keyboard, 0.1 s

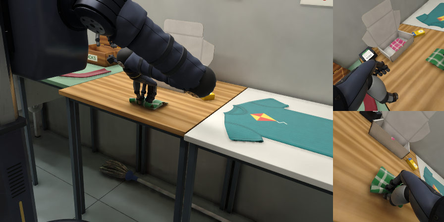R -74 423 1098, 0 100 0, 60 0 80, 0, tips 15 36 125, 22 50 126, 5 52 126, -13 48 122, -28 49 109. L -260 248 1345, 4 96 -27, -79 -13 -60, 66, tips 15 -6 124, 21 -87 125, 4 -87 125, -12 -88 122, -28 -90 109. Base. Camera 445, 2 39 92, 100 -6 0

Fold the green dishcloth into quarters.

-
